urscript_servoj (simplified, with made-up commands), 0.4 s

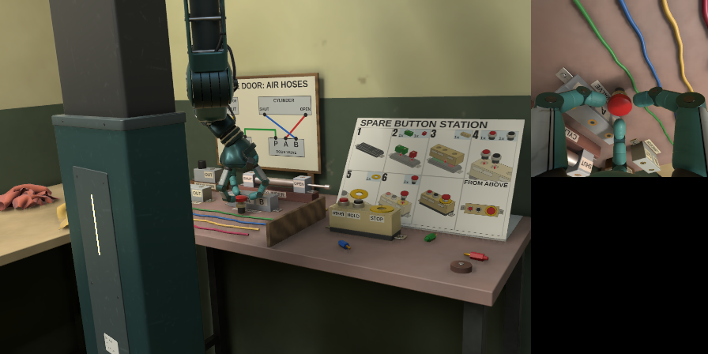R joints -53 5 77 -37 -91 -69, 322 215 36, 3 8 -100, -58 81 4, 43, tips 0 -30 136, 26 15 136, -26 15 136. Torso joints 789. Base. Camera -522 -747 366, 68 70 -21, 71 -71 -6
servoj([-0.9191, 0.0914, 1.3376, -0.6396, -1.5860, -1.2026])
rq_move(181)
set_thumb([0.000, -0.030, 0.136])
set_index([0.026, 0.015, 0.136])
set_middle([-0.026, 0.015, 0.136])
set_torso([0.789])
set_base([0.000, 0.000, 0.0000])

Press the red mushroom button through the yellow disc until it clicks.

servoj([-0.9191, 0.0971, 1.3064, -0.6396, -1.5660, -1.1867])
rq_move(205)
set_thumb([0.000, -0.023, 0.136])
set_index([0.019, 0.011, 0.136])
set_middle([-0.019, 0.011, 0.136])
set_base([0.000, 0.000, 0.0001])
